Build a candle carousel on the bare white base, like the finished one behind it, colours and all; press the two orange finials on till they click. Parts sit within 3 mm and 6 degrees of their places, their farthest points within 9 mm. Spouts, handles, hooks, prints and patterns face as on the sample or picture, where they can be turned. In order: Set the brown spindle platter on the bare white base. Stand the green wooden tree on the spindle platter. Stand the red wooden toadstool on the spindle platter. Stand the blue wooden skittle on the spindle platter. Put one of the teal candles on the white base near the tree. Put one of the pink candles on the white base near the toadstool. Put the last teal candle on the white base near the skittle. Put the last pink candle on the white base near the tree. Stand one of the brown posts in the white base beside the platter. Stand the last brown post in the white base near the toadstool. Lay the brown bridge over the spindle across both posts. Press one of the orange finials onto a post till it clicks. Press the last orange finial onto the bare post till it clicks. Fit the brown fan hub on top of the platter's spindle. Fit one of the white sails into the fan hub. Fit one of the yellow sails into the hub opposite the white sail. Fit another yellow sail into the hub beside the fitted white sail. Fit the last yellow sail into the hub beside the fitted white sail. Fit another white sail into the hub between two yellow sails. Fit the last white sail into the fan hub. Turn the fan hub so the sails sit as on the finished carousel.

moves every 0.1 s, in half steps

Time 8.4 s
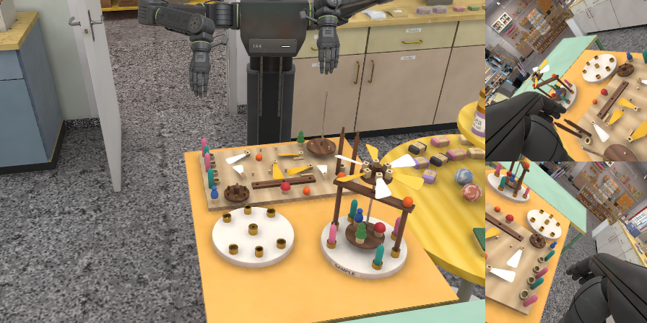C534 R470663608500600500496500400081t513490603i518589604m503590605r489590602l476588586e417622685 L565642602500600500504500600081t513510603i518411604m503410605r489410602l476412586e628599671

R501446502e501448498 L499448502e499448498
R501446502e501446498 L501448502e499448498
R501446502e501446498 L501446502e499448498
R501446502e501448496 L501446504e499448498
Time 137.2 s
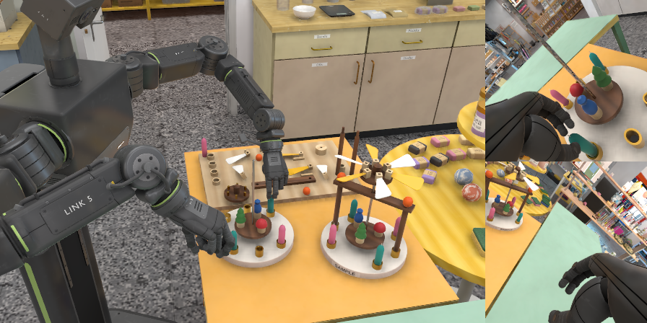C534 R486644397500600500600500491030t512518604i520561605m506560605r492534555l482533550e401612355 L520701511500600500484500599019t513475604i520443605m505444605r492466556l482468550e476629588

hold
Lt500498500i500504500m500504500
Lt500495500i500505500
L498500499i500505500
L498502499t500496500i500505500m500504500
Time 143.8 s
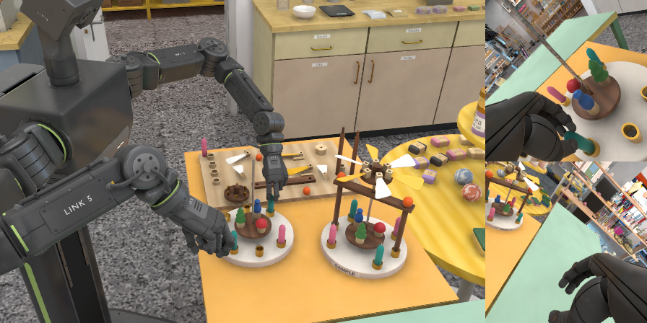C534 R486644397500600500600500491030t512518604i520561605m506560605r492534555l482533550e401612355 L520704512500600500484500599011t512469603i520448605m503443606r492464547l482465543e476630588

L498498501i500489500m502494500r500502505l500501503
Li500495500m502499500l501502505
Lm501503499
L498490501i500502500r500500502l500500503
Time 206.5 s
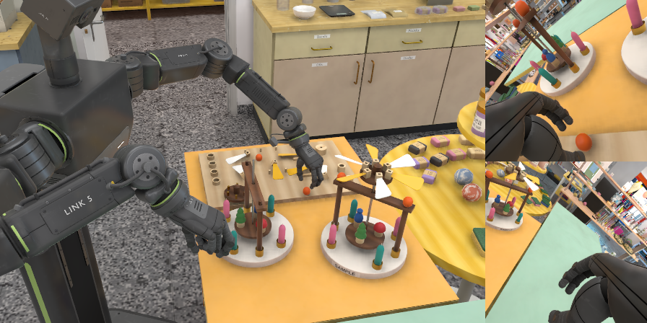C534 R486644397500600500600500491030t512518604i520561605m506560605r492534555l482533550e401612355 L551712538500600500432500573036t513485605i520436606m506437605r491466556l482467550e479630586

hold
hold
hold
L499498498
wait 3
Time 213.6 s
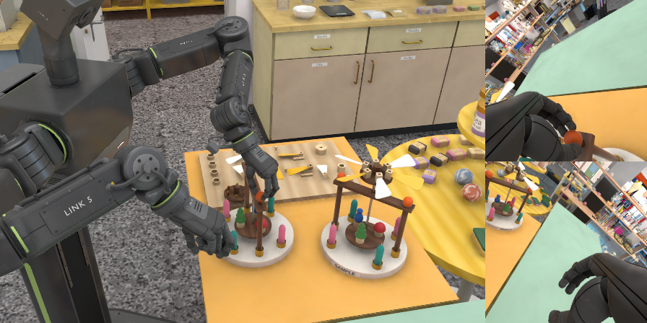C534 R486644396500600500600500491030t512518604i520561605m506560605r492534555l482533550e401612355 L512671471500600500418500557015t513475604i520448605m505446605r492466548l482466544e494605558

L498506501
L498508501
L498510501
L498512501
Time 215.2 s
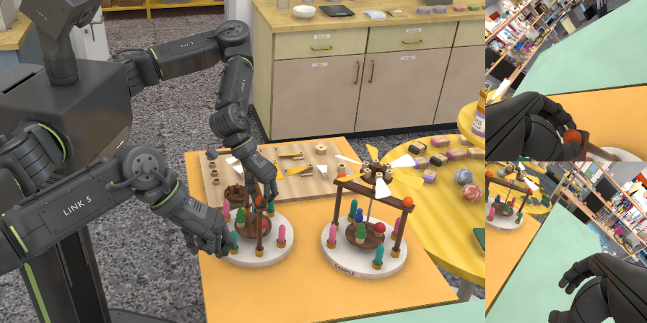C534 R485644397500600500600500491030t512518604i520561605m506560605r492534555l482533550e401612355 L511675471500600499418500557014t514474604i521448605m504447604r491464547l482465543e495608557

L499520504
L499522504
hold
L499510504
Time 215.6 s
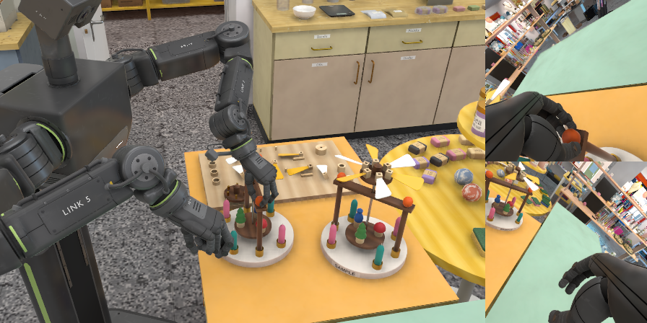C534 R485644396500600500600500491030t512518604i520561605m506560605r492534555l482533550e402612355 L511675471500600499418501557013t513474604i521448605m504447604r491464547l481464543e495609557

L499502504
L499500504
hold
hold
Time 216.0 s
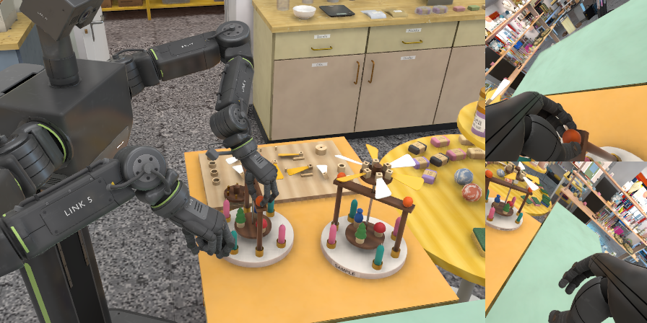C534 R486644396500600500600500491030t512518604i520561605m506560605r492534555l482533550e402612355 L511675471500600500418500557014t513474604i521448605m504447604r491464547l481464543e495608557

hold
L497500503t502478491i497511496m500510496
Lt501492498i499504499m500504499
Lt500501500i500499500m500499500
L499498504t500501500m500499500
Lt500501500i500498500m500498500
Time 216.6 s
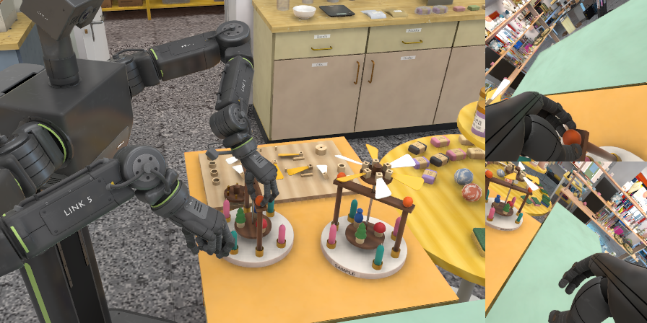C534 R486644396500600500600500491030t512518604i520561605m506560605r492534555l482533550e401612355 L511675471500600500418500557018t513476604i521447605m504446604r491464547l481464543e495608557

Lt500502500i500498500m500498500
Lt500506500i500493500m500494500r500501501l500501501
Lt500508500i500492500m501492500r500500503
Lt500506500i499494500r500502505l500501503
Lt499502500m501498501r500501503l501502505
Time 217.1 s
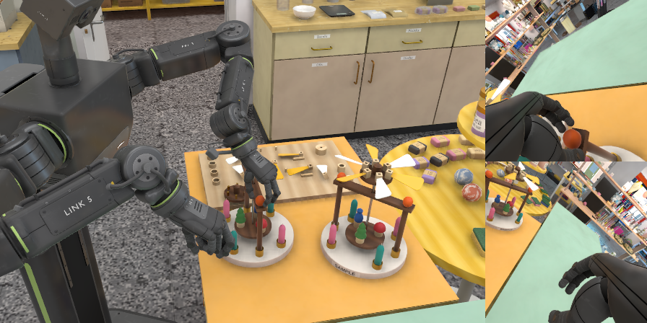C534 R486644396500600500600500491030t512518604i520561605m506560605r492534555l482533550e401612355 L511675471500600500418500557032t513483604i521439605m504438605r492465550l481465544e495608558

L498490501r500502504e499488498
L499472504l500500502
L512468518500504500500r500501503l500500501
L534484542500510500500l500500501
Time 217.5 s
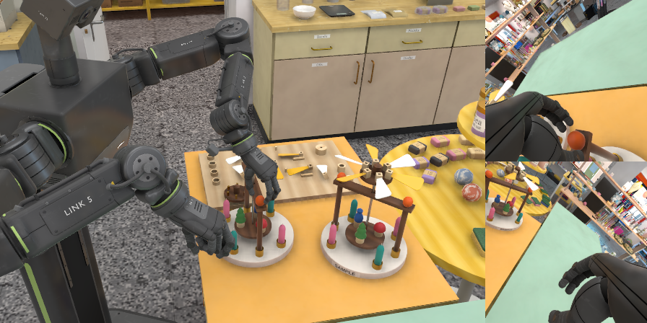C534 R486644396500600500600500491030t512518604i520561605m506560605r492534555l482533550e401612355 L512672471500600500418500557032t512483604i520438605m505438605r492467554l481467548e494606558

L556510569500516500500
L572530592500522500500e465522582
L574542609498524499500l501500501e458524586
L566544622499524498500
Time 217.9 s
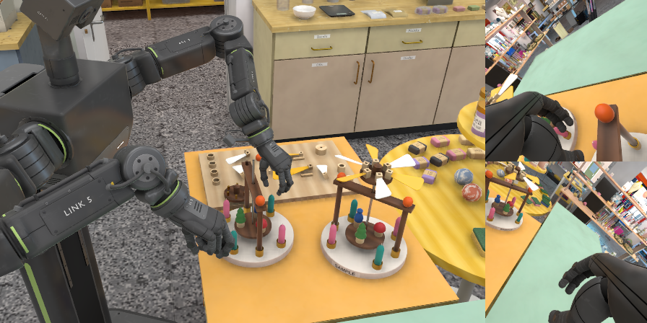C534 R486644397500600500600500491030t512518604i520561605m506560605r492534555l482533550e401612355 L522675484499600500425499566032t512483604i520438605m505438605r492467555l482467550e489609570

L551544630499522498500
L535542636501518498500
L522540641501516498500e431540585
L513538642501516498500
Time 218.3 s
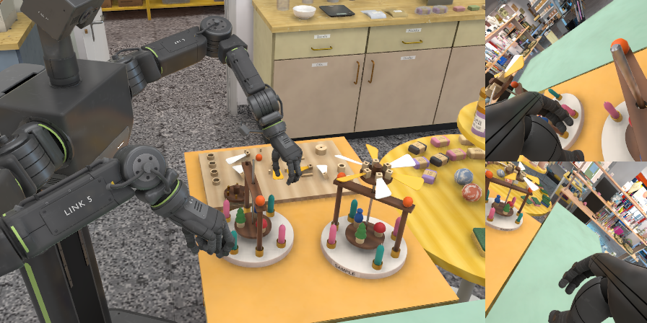C534 R486644397500600500600500491030t512518604i520561605m506560605r492534555l482533550e401612355 L529682505500600499432500574032t512483604i520438605m505438605r492467555l482467550e479614585

L508538643500516500500
L504538644500516500500
L504538644502516501500
L504536644502516499500
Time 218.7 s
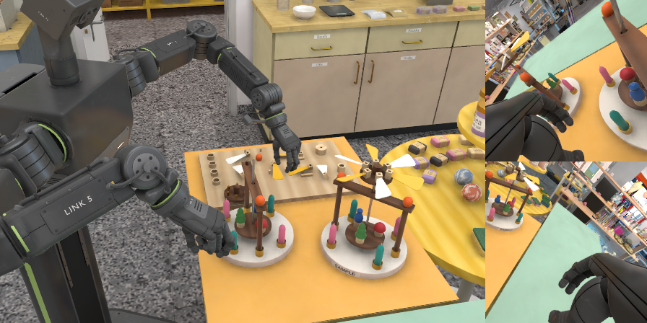C534 R486644397500600500600500491030t512518604i520561605m506560605r492534555l482533550e401612355 L531688528499600499439500579032t512483604i520438605m505438605r492467555l482467550e467620596

L502536644502516499500
L500536643501516498500
L494538642501516498500
L487540639501514498500
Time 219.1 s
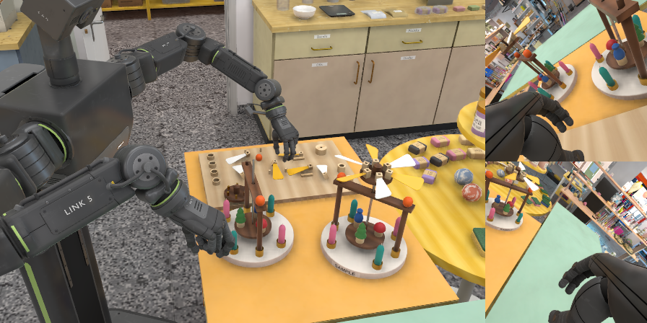C534 R486644397500600500600500491030t512518604i520561605m506560605r492534555l482533550e401612355 L531695551500600499446500584032t512483604i520438605m505438605r492467555l482467550e458624602

L472544633500514500500
L454548629500512500500
L438550620
L426550610502506499500
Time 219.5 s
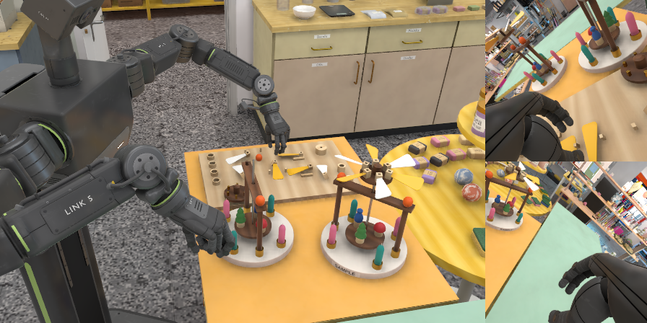C534 R486644397500600500600500491030t512518604i520561605m506560605r492534555l482533550e401612355 L525702573500600499451501587032t512483604i520438605m505438605r492467555l482467550e451626605

L429550593502506499500
L442550567
L462542541
L480526521
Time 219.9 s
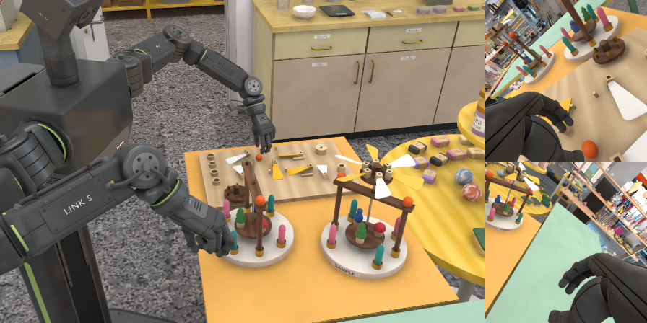C534 R486643397500600500600500491030t512518604i520561605m506560605r492534555l482533550e402612355 L516710585500600499454501589032t512483604i520438605m505438605r492467555l482467550e446626607

hold
hold
hold
hold
hold
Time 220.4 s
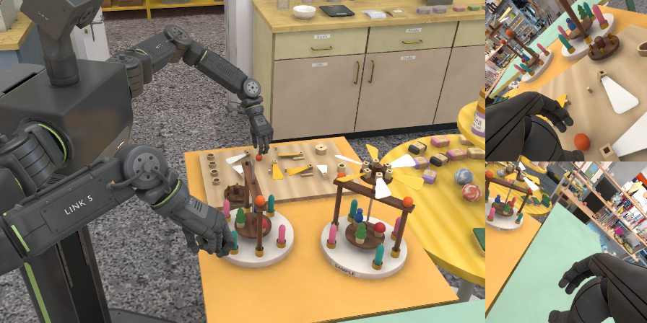C534 R486644397500600500600500491030t512518604i520561605m506560605r492534555l482533550e402612355 L515712586500600500454500589032t512483604i520438605m505438605r492467555l482467550e446626607

L499498498
L499498496
hold
L497498495
hold
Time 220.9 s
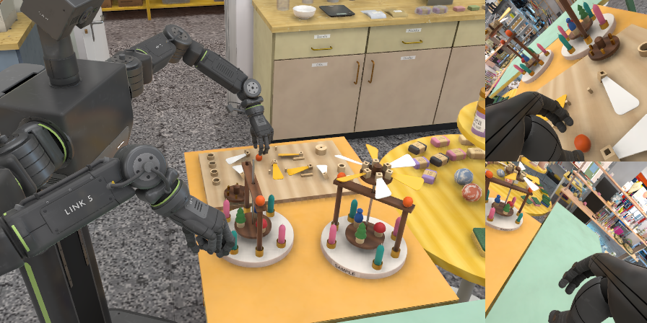C534 R486644397500600500600500491030t512518604i520561605m506560605r492534555l482533550e402612355 L515712586500600500454500589032t512483604i520438605m505438605r492467555l482467550e446626607

hold
hold
L500510500
L499522502
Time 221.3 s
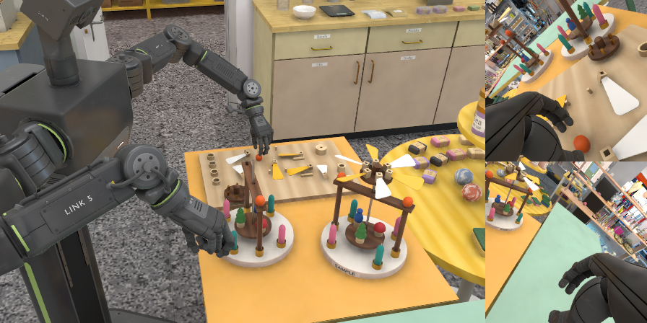C534 R486644397500600500600500491030t512518604i520561605m506560605r492534555l482533550e402612355 L515713586500600500454500589032t512483604i520438605m505438605r492467555l482467550e446626606

L499530502
L500532500
hold
L498512499
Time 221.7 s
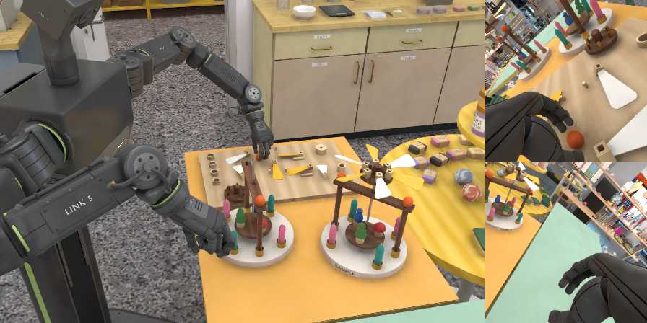C534 R486644397500600500600500491030t512518604i520561605m506560605r492534555l482533550e402612355 L515717586500600500454500589032t512483604i520438605m505438605r492467555l482467550e449627605

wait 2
L498498499
hold
Lt500495500i500506500m500506500
L498500499t500489500i500511500m500510500
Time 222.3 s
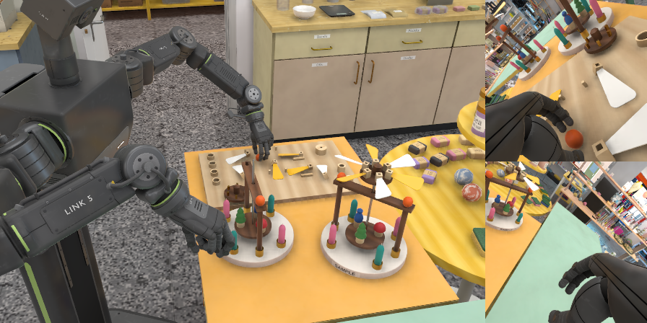C534 R486644397500600500600500491030t512518604i520561605m506560605r492534555l482533550e402612355 L515718586500600500454500589031t512482604i520439605m505439606r492467555l482467550e450627605

Lt501496499i500502499m500502499r500499500
L498502499t501500500i500502500m500502500
Lt500501500i500502500m500501500
L498502499t500495499i500505499m500505499l500500499
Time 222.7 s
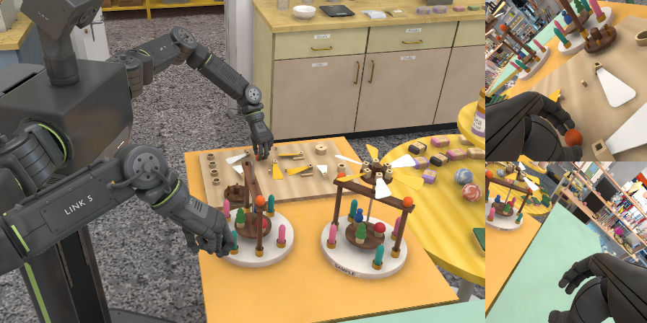C534 R486644397500600500600500491030t512518604i520561605m506560605r492534555l482533550e402612355 L515718586500600500454500589021t513478604i520445605m505444605r492466555l482467550e450627605

Lt500490498i499507498m500506498r500500498l500500498
Lt500501500i500501500m500501500r500500501l500501500
Lt500497500i500502500m500501500r500500501
Lt501492498i499504499m500503499r500500499l500500499
